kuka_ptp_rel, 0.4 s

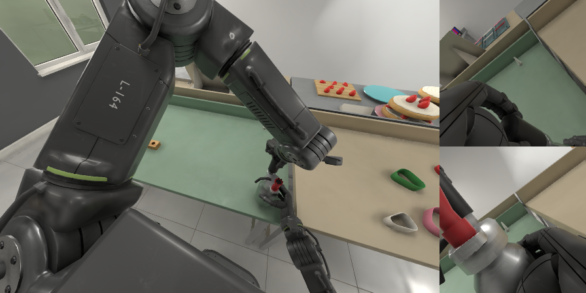R joints -10 27 -34 120 -16 -17 115, 420 -17 881, 33 92 -20, 94 -34 0, 66, tips 13 0 104, 18 78 105, 4 79 105, -10 79 102, -22 76 91. L joints 128 4 -124 115 83 -70 128, 451 -6 1017, 0 0 -100, -93 -36 0, 25, tips 13 -20 104, 20 -57 106, 5 -58 106, -8 -36 49, -18 -35 44. Torso joints 726. Base. Head 27 48. Camera 121 33 1395, 59 30 -75, 45 -89 0

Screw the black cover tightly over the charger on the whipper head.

R: PTP_REL {A1 -0.25, A2 0.03, A3 0.13, A4 0.09, A5 -0.11, A6 0.19, A7 0.01}
R: GRIP(51.3)
L: PTP_REL {A1 -4.68, A2 16.06, A3 0.15, A4 4.10, A5 -11.49, A6 23.38, A7 -43.44}
L: GRIP(10.8)
L: SET_thumb({thumb_x -1.2, thumb_y 10.0, thumb_z 2.8})
L: SET_index({index_x 0.8, index_y -4.6, index_z 0.8})
L: SET_middle({middle_x 0.2, middle_y -3.6, middle_z 1.1})
L: SET_ring({ring_x 0.0, ring_y -0.8, ring_z -1.4})
